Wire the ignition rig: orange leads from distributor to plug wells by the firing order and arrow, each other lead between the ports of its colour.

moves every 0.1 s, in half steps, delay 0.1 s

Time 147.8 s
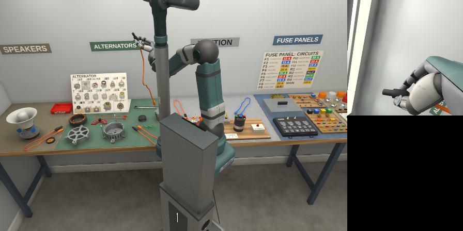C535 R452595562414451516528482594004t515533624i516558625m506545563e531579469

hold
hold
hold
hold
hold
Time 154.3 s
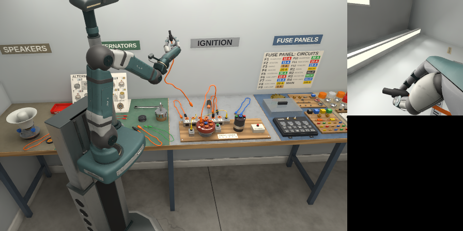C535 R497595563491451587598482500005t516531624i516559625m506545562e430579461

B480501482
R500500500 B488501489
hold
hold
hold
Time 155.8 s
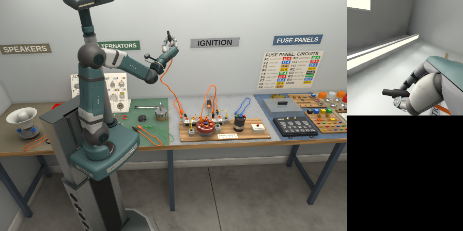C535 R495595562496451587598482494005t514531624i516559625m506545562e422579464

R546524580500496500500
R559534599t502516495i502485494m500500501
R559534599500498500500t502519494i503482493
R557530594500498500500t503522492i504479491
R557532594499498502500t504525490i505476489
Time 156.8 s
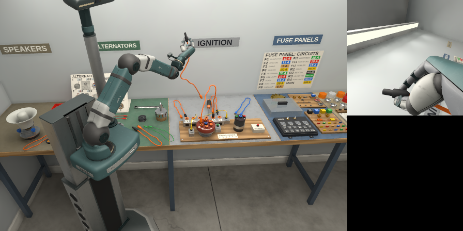C535 R521612608491451586598482499004t515532624i516558625m507545563e450605502

R534566534
R530566526496502498500
R525566521493506497500t504528488i505473487
R516568512486512489500t503520493i504480492m500501499
R507570503477516482500t502513496i502487495
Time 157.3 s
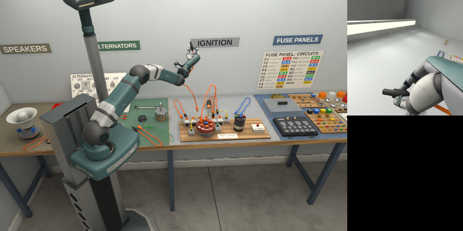C535 R530630618492453588598480498004t515532624i516558625m507545563e458623512

R498568495469522476500
R492562489461524470500
R486552487457524470500t503514496m500499500
R485544486455522469500t503516495i503485495
R485538486455520469500t502516495
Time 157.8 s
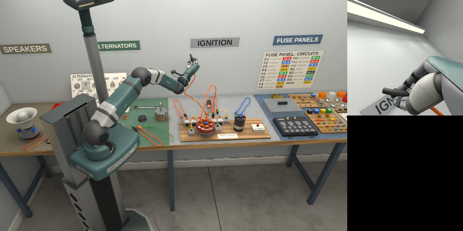C535 R530649618503483598589456489006t515531624i516559625m507546562e459624512

R485536486452518470500t502519493i503482493m500500501
R485536486450516469500t501518494i502484493
R484534488451514468500t501519494i502482493
R483536489451512468500t501516495i503486495
R486536489450510469500t500514496i502487496
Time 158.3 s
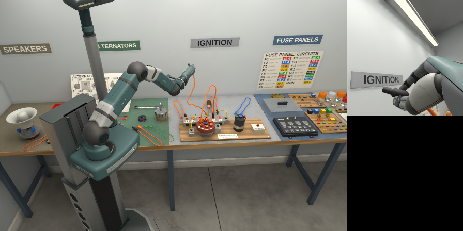C535 R527661613522523595570429501005t516532624i516558625m507545563e456616508

R486538487450508469500i502487495
R488536488450506469500t500515495i502485494
R490538489447504472500t500514496i502486495
R490540489446500474500t501518494i503484494
R491540487447498477500t501521493i504481492
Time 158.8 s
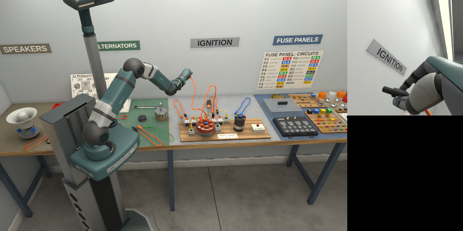C535 R524673609539555574548419535005t516531624i516559625m507545563e453610505

R494540486446496478500t501524491i504478490
R494540484444492477500t502527489i504475488
R496540485444490477500t502529487i502472485
R496542485446488478500t503531486i503471484
R500548482448486479500t504531486i505471485
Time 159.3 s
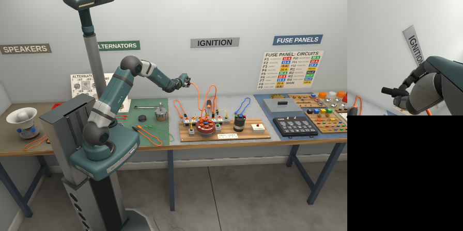C535 R523686604552575542528439574004t515532624i517558625m507545563e451607504

R507556477448484479500
R514562471448482479500
R520566468453482482500
R525570466460484483500t504527488i505473487
R528568465464484483500t502520492i503480491m500500499
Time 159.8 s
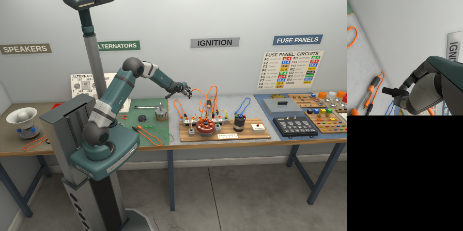C535 R526702596563577514505478597004t515533624i516558625m507545563e453610505

R527562467469486487500t502513496i502487495
R517536479481492493500
R506512492
hold
hold
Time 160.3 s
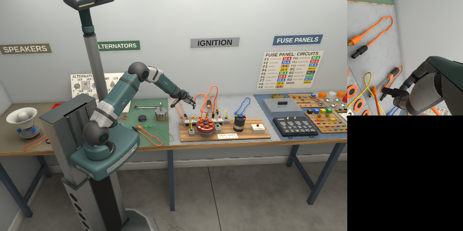C535 R532715589569572504494500600005t515532624i516559625m507545562e458616507

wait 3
R498496499
hold
hold
R500500500
hold
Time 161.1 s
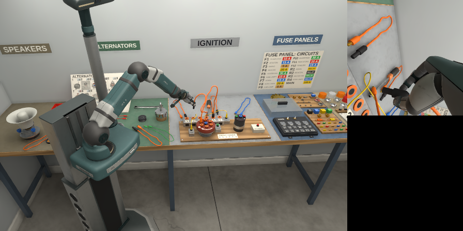C535 R532714589569572504495500600005t515532624i516559625m507545562e457616507

R497480510501498498500
R492442530501496498500
R488416543501494498500
R486410547502494496500
R486412547502494496500
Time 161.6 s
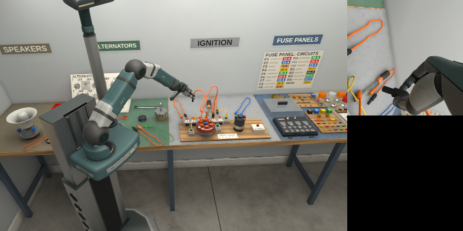C535 R530701596570571507491499600006t516531624i516559625m507545562e455612506

R486410547502494496500
R486410547501494498500
R486410547501494498500
R486412547502494496500t499514495m500500501
R486412547504494497500t500518494i503484494
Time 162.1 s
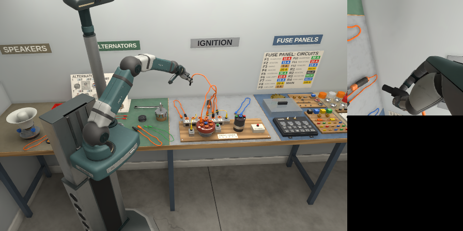C535 R527676609571570512485498599006t517531624i516559625m507545562e450608506

R487418549504494497500t500521493i503481492
R486432556502492496500t501524491i504478490
R487476549502494496500t502527489i505475488
R494536530t503529487i506472486
R498574514501498498500t503531486i506471485
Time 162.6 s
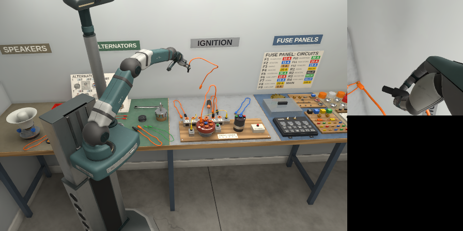C535 R523662623572568517479497598005t515532624i516558625m507545563e448612511

R500586504
R504586495t503527489i505473487
R508586484503502499500t503520493i504480492m500500499
R516582468503504499500t502513496i502487495
R522576451501506498500
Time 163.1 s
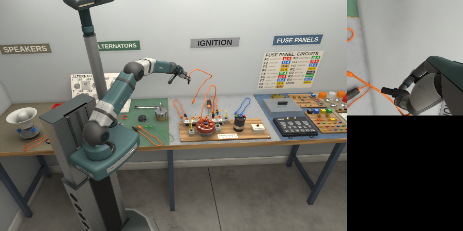C535 R525686622572567517480496598004t514533624i519559625m507545562e451619514

R527572440500508500500t504513496
R530568434500508500500
R531568431499508497500
R531568431499508497500
R535564432501510498500
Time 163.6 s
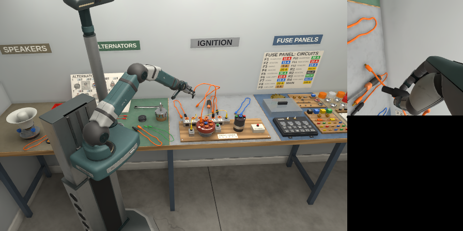C535 R532705605574566512487497599005t515532624i516559625m507545562e455619511

R539556437501510498500
R544546441498510499500
R543536448498510499500
R544530455500510500500
R546526460500510500500
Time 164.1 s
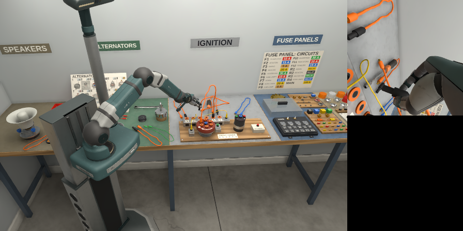C535 R543719589575565505496497600005t515532624i516559625m507545562e462623509

R544524473500508500500
R542522487501506498500
R531516495
R514506498
hold
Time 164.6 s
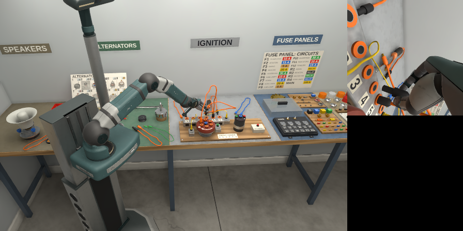C535 R554725584576565501502496600005t515532624i516559625m507545562e468630508

R498498499500500500500
hold
hold
hold
hold
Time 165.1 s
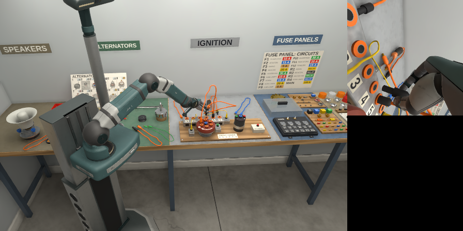C535 R554725584576565501502497600005t515532624i516559625m507545562e468631508

hold
hold
R501508498500496491500
R499518497499494484500
R499522497500494487500
R499518497500498491500
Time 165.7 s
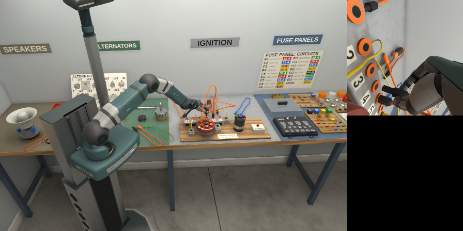C535 R554726584579561503499497600005t515532624i516559625m507545562e469632508

hold
hold
R500500500500500500500
hold
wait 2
R498500499
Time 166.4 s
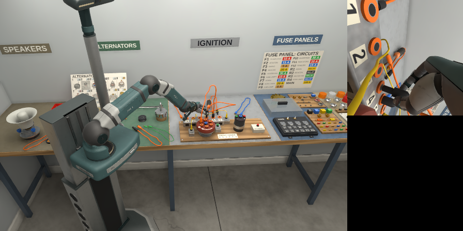C535 R554729584582558504498497600005t515532624i516559625m507545562e469634509

R498502499
R498504499
R498506499
R498506499
R500506500
R498508499
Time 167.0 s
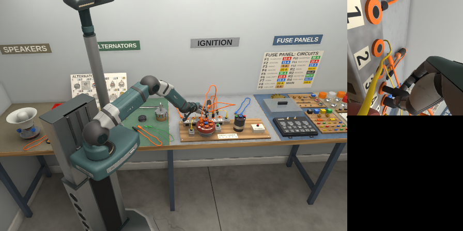C535 R553730584582558504498497600005t515532624i516559625m507545562e469635509

R496510500t502517495i503483494m500500501
R496512498t503520493i504480492
R500514496t504523492i504477490
R501516494t506525490i505473487
R501518494t506527489i503470485
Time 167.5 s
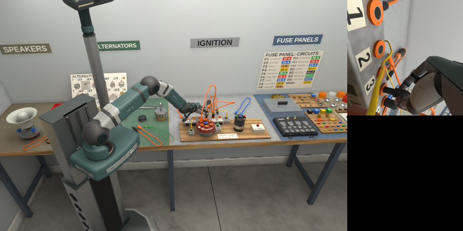C535 R553730584582557504497496600004t513534623i518560625m507545563e470636509

R500520496t507528487i504468483
R497522496i506469484
R495524496
R494524495
R496516494
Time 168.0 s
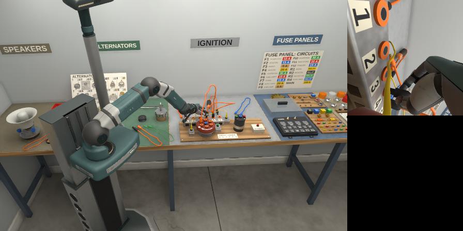C535 R553732584582557504497496600003t512534623i516560625m507545563e470637509

R499516493
R501516494
Rt509528488i506469485
hold
hold
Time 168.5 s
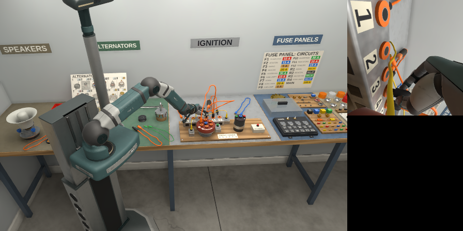C535 R553732584582557504497496600003t512534623i516560625m507545563e470637509

hold
hold
hold
hold
hold
